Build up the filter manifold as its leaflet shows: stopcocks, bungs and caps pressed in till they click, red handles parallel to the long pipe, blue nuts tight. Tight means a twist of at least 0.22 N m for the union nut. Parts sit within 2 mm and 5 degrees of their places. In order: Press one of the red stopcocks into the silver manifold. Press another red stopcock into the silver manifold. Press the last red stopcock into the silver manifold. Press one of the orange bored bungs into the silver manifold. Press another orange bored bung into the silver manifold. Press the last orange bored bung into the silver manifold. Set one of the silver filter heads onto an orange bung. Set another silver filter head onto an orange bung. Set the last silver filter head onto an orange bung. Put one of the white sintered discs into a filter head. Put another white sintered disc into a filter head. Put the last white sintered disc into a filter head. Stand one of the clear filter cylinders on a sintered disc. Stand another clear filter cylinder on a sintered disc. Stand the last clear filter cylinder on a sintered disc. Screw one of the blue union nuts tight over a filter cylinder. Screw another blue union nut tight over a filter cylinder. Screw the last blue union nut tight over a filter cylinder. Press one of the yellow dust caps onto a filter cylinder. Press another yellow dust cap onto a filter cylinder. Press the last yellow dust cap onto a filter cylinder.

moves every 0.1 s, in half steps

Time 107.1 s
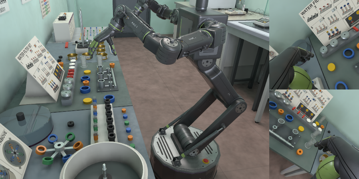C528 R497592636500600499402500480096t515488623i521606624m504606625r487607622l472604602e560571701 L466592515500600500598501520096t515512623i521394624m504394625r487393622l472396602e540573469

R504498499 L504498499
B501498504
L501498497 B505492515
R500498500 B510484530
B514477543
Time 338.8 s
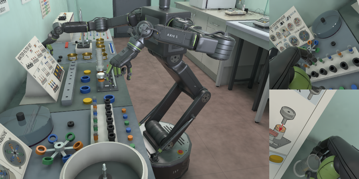C528 R351633621500600500400500507034t514521624i521570626m504569625r488564621l472565609e445585653 L490600459500600500590500543062t515492624i524415626m506414625r490460566l478461559e587564455

R504398499t502514498
R504394499i499489497m500496499
R509396495e493452498
R518396490t502515497e494450502
R534406482500498500500
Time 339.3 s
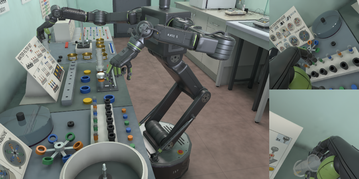C528 R352605620500600500400500507034t515520624i521570626m504569625r488564621l472565609e444573654 L490600459500600500590500543062t515492624i524415626m506414625r490460566l478461559e587564455

R550416468
R564436459499496498500t502518496i500488497
R575460449499494498500
R582482444500494500500
R586500443500494500500m501496499
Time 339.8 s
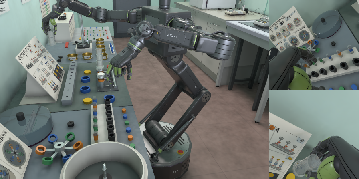C528 R368590610499600500400499504034t515521624i522570626m504569625r488564621l472565609e445571659 L490600459500600500590500543062t515492624i524415626m506414625r490460566l478461559e587564455

R586512443499494498500
R586516443499494498500
R586518443499494498500e500508500
R585518441499494498500
R586518443499492498500
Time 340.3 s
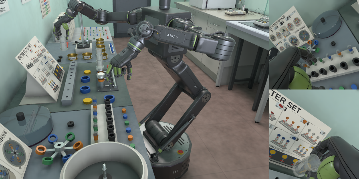C528 R394594592499600500400499498034t515521624i522570626m504569625r488564621l472565609e446574660 L490600459500600500590500543062t515492624i524415626m506414625r490460566l478461559e587564455

R587518440499492498500
R584520444499494498500
R585518441499494498500e490508463
R584516444499494498500e488486466
R586516443500494500500e487470462
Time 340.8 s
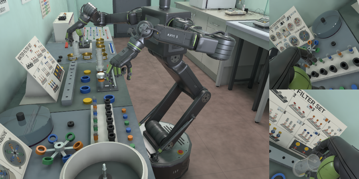C528 R418599576500600500400499491034t515521624i522570626m504569625r488564621l472565609e443575652 L490600458500600500590500543062t515492624i524415626m506414625r490460566l478461559e587564455

R585518445500494500500e487460456
R586516443499492498500e487452450
R584516444499494498500e490450440 Le497504499
R584514444499494498500e493446430
R584514444499494498500e499442422
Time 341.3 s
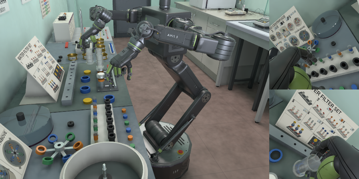C528 R441605560500600500401500486034t515521624i522570626m504569625r488564621l472565609e440563637 L490600458500600500590500543062t515492624i524415626m506414625r490460566l478461559e587564455

R583514446500494500500e504436420
R566518458500494500500e510446431
R544522474e509470452
R523518488
hold
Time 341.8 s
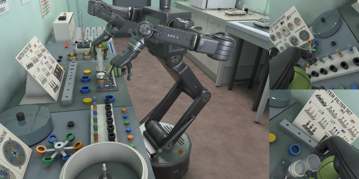C528 R456610550500600500402500482034t515521624i522570626m504569625r488564621l472565609e442552621 L490600458500600500590500543062t515492624i524415626m506414625r490460566l478461559e587564455

hold
hold
hold
R499512503498500501500
R495528504496500501500
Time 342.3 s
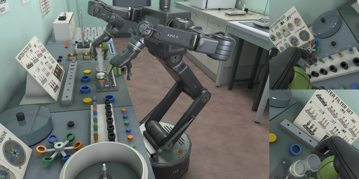C528 R456611550500600500402500482034t515521624i522570626m504569625r488564621l472565609e442553621 L490600458500600500590500543062t515492624i524415626m506414625r490460566l478461559e587564455

R496530506
R498524505
R501514504t503517497i498487497
hold
hold
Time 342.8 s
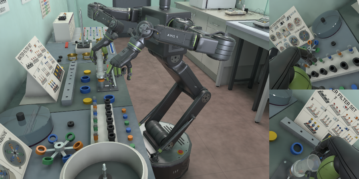C528 R456617550499600499402499482034t515521624i521570626m504569625r488564621l472565609e441557621 L490600458500600500590500543062t515492624i524415626m506414625r490460566l478461559e587564455

hold
hold
Lt500502500i499497500m500505498
Lt499508501i496490501m499522489
Lt500515500i494483499m499535472
Lt500517499i493484498m500534458
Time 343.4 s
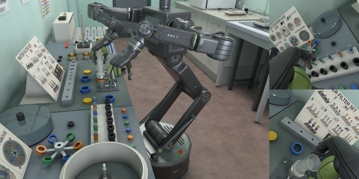C528 R456617550499600499402499482034t515521625i521570626m504569625r488564621l472565609e441557621 L490600458500600500590500543064t515500625i521405626m504437613r490460566l478461559e587564455

Lt501512498i495490497m502520466
Lm501507481
Lt500502499m500502493
Lm500500494
Rt501517496m500497499
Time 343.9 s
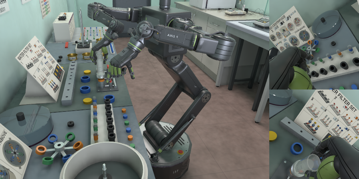C528 R456617550499600499402499482034t515521625i521570626m504569625r488564621l472565609e441557621 L490600458500600500590500543069t515512623i516399625m506457577r490460566l478461559e587564455

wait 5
Rt501516497
Rt500508499i500494499m500498500
Rt500499500i500501500m500501500
Rt500498500i500503500m500503500r500503500l500503500
Rt500496500i500504500m500505500r500505500l500505500
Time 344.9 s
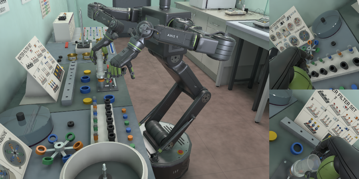C528 R456617550500600499402499482038t515519625i521573626m504571625r488565621l472567609e441557621 L490600458500600500590500543070t515512623i516399625m506456574r490460566l478461559e587564455

Rt500490500i500512500m500512500r500513500l499518500
Rt500484500i500517500m500518500r500519501l499523500
R501498502t500488500r500516501l500518499
Ri500507500m500508500r500513500l501508499
Rr500507499l501502499
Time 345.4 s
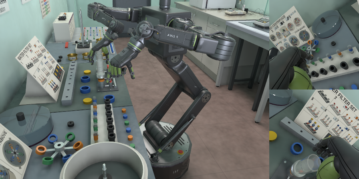C528 R456617550500600499402499482071t515504625i521590626m504589625r488587622l472589609e441557621 L490600458500600500590500543070t515512623i516399625m506456574r490460566l478461559e587564455

hold
Ri500499499
hold
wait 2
R501484502
R501462502
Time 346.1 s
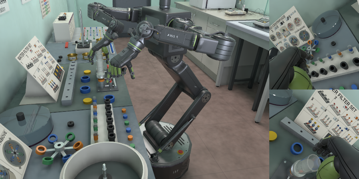C528 R456616550500600499402499482071t515504625i521589625m504589625r488590621l473588609e441556621 L490600458500600500590500543070t515512623i516399625m506456574r490460566l478461559e587564455

R507464489499494503500
R516486467501484502500
R525516445502478499500e505506454
R529542437500474500500e510516444
R530556435500472500500
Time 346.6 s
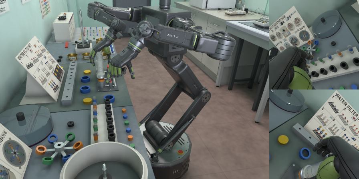C528 R460616539499600499406499467071t515504625i521589625m504589625r488590621l473588609e443556612 L490600458500600500590500543070t515512623i516399625m506456574r490460566l478461559e587564455

R530560435500472500500t500501500
R530558435500474500500
R530560433500472500500
R529558435500472500500e520532449
R529556437498474501500
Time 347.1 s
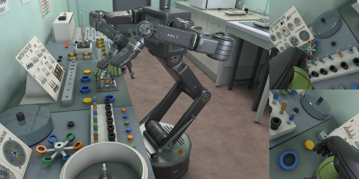C528 R469633520500600501418500443070t515504625i521589625m504589625r488590621l473588609e448566597 L490600458500600500590500543070t515512623i516399625m506456574r490460566l478461559e587564455

R524548452498480501500
R516542471499488498500
R507526489497494499500
hold
hold
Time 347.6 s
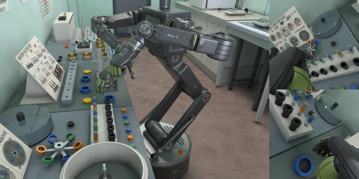C528 R472643512500600500424500435070t515504625i521589625m504589625r488590621l473588609e450572592 L490600458500600500590500543070t515512623i516399625m506456574r490460566l478461559e587564455

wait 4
R499498504
hold
hold
R501498502
hold
hold
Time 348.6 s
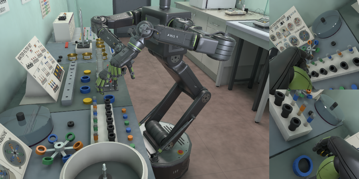C528 R472642513500600500424500435070t515504625i521589625m504589625r488590621l473588609e450572592 L490600458500600500590500543070t515512623i516398625m506456574r490460566l478461559e587564455

hold
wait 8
R501520502
R499542504e506524494
R499548504e506524494
R499540503
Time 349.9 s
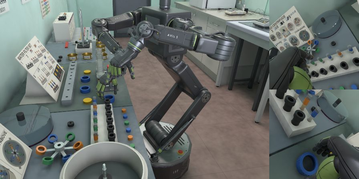C528 R472651513500600500424500435070t515504625i521589625m504589625r488590621l473588609e451576592 L490600458500600500590500543070t515512623i516398625m506456574r490460566l478461559e587564455

R501524502
hold
hold
R501498504
hold
hold
R501498502
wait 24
Rt500504500i500494500m500495500r500494500l500497500 Lt500486502i500508501
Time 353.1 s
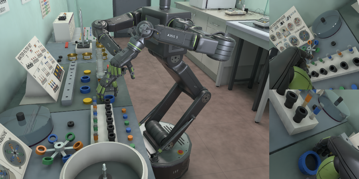C528 R472653513500600500424500435070t515504625i521589625m504589625r488590621l473588609e452578591 L490600458500600500590500543070t515512623i516397625m506456574r490460566l478461559e587564455

Rl500497500 Lt500483502i500512501
Rt500504500i500494500m500495500l500499499 Lt500485501
Rt500504500i500495500m500495500r500495500 Lt500495500
Rt500504500i500495500m500495500r500495500l499503498 Lt500498500i500496499
Rt500504500i500495500m500495500r500495500l499503498 Lt500491500i500506500m500500499r500500499l501500499
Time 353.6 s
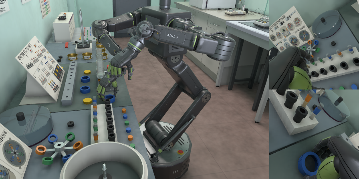C528 R472653513500600500424500435057t515509625i521581625m504581626r488581621l474582611e452578591 L490600458500600500590500543048t515496624i516409626m506456574r490460566l478461559e587564455

Rt500499500i501500500m500495500r500495500l499508498 Lt500499500i499500500m500501500r500500501l501500500
Ri500501500m500495500r500495500 Lt500492500i500508500m500500499r500500499l500500499
Rm500498500r500495500 Lt500504500i500500499m500500501r500500501l500500501
Rt501508500i500496500r500497500
Rt501518499i500491500m500498499
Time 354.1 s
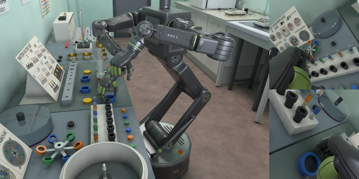C528 R472653513500600500424500435057t515508625i521581625m504577626r488574621l473590609e452578591 L490600458500600500590500543041t515491625i515414625m506457574r490460566l479461559e587564455

Rt501525497i500488499m500495499l500499500
R501490502t501522497m500494498 L499500509503500501500
R501468502t501522496i499486498m500491498r500498500 L491506524510498509500
R501440502i499485498l500498500 L485516543518496517500
R501414504e494448502 L479524562528496520500
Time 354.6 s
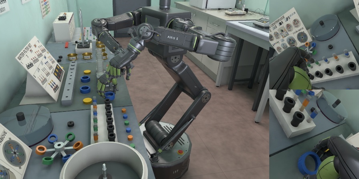C528 R472649513500600499424500435052t515512625i521580626m504578625r488573621l473589609e451575592 L488601462495600505590502544045t515494625i515412625m506457575r490460566l479461560e588565456

R501398502m501491498e494436502 L472530573534494524500
R501392502l500499500e496438506 L469534576536494526500
R501394508e496440512 L467536577539494527500
R493396522500498500500e492440526 L462536579539494527500
R486412541l500499500e486448545 L463540578536492526500
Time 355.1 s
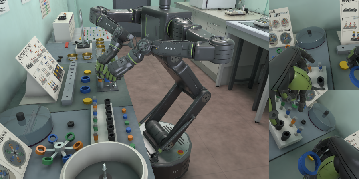C528 R472621514500600499424500435052t515512624i521580626m504578625r488572621l473586609e448558596 L479610482472589536586507550045t515494625i515412625m506457575r490460566l479461560e586568455

R477434561500496500500 L467536575533492527500
R471458576502494499500 L470536572528490526500
R470468578l500499500 L475536570527488524500
R470474574500496500500 L480534564525488523500
R471474576500494500500e488488589 L484534565523486524500
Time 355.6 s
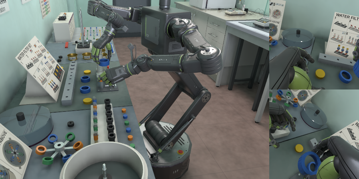C528 R463607533500600500427500431052t515512624i521580626m504578625r488572621l473585609e443551618 L469621504447564556579512561045t515494625i515412625m506457575r490460566l479461560e577579454

R469472583500494500500e494486599 L487536574524480528500
R468478581500494500500l500499500 L494536582527476529500
R477492561 L506536587528472526500
R487504536502498499500 L518532589529470522500e492638575
L531526589527468516500e507634593
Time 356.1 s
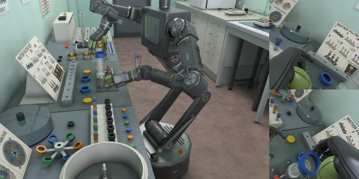C528 R456603551500600499430499428052t515512624i521580626m504578625r488572621l473583609e442551640 L468630527423534554560510580045t515494625i515412625m506457575r490460566l479461560e571611466

R501500504 L539522582525468511500e508614599
L537514565520474508500e508582584
L526508546512482504500
L513502525
R500498500
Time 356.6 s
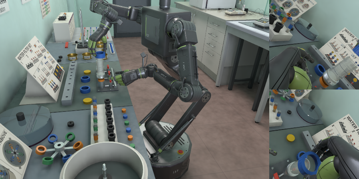C528 R456603551500600500430500428052t515512624i521580626m504578625r488572621l473583609e442551640 L475633541411521540541500591045t515494625i515412625m506457575r490460566l479461560e572631485

hold
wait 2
L503498501
hold
L501498504
hold
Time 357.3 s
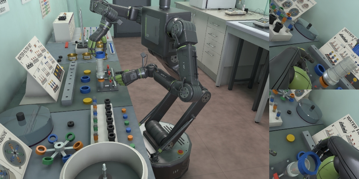C528 R456603551500600500430500428052t515512624i521580626m504578625r488572621l473583609e442551640 L475633541411521541542500591045t515494625i515412625m506457575r490460566l479461560e572631485

hold
R499500498500460500500
R499500496500422500500e506518553
R498498501500414500500e507512551
R501498502500416500500t500522497l500499500
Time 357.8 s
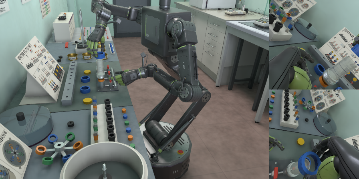C528 R456604550500600501461501408052t515512624i521580626m504578625r488572621l473583609e443553648 L475634542411521541542500591045t515494625i515412625m506457575r490460566l479461560e572631485

R502498499499416498500
R501498497497418499500
R502498499498416501500e490556478
R503498501500410500500
R503500501500404500500
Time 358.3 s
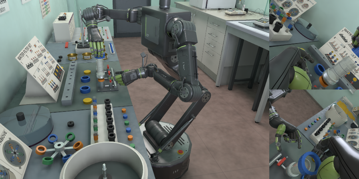C528 R456604550501600500547500412052t514512624i521580626m504578625r488572621l473582609e441564645 L475634542411521541542500591045t515494625i515412625m506457575r490460566l479461560e572631485

R504498499500402500500
R506498500501402502500
R504498501501402502500e499496416
R503498501501402502500
R503498501501402502500e511484409
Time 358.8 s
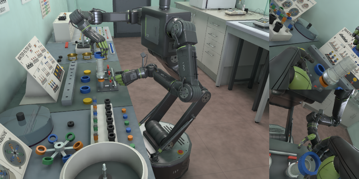C528 R456603550501600499599499486052t514512624i521580626m504578625r488572621l473582609e440567623 L475634542411521541542500591045t515494625i515412625m506457575r490460566l479461560e572631486

R503498503503412501500e513468421
R501498504503448501500
Rt502522497l500499500
R501498504501498502500
R501498502
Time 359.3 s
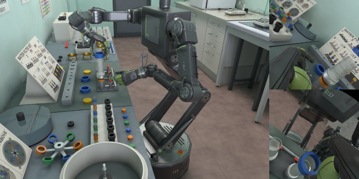C528 R456604550501600500596499527052t514512624i521580626m504578625r488572621l473582609e442563613 L475634541411521541542500591045t515494625i515412625m506457575r490460566l479461560e573630486

R501502502499500503500 L497500503
R499512504490500501500 L484504508
R496522508481500500500 L468508513
R495526510473500496500e491520548 L457510521
R497528510470500493500 L452512525500500500500
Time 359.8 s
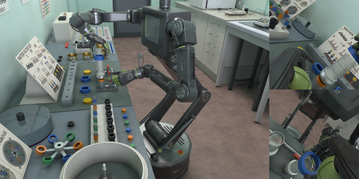C528 R456607551500600490596502527052t514512624i521580626m504578625r488572621l473582609e441567619 L470635543411521541542500591045t515494625i515412625m506457575r490460566l479461560e567633489

R499524509475500494500 L452510525
R500520506482500496500 L455508522e457510521
R502512499490500497500 L462508517
R504504494 L471506514
R505500490502500499500 L486502507
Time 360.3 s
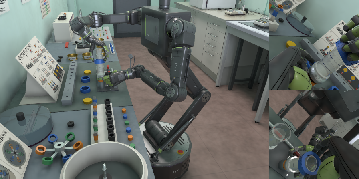C528 R455613551505596474596502527052t514512624i521580626m504578625r488572621l473582609e440572626 L456638550411521541542500591045t515494625i515412625m506457575r490460566l479461560e557637496

R507498489507500502500 L499500503
R506498492516500505500
R502500493526500508500
R502502495526500508500
R503502497523500507500
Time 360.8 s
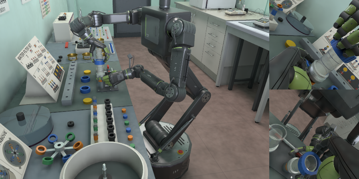C528 R456614549501599490596502527052t514512624i521580626m504578625r488572621l473582609e441569617 L456639550411521541542500591045t515494625i515412625m506457575r490460566l479461560e557637496

R503504501519500506500
R503504503512500504500
R501506504
R501506502503500501500
R501504502
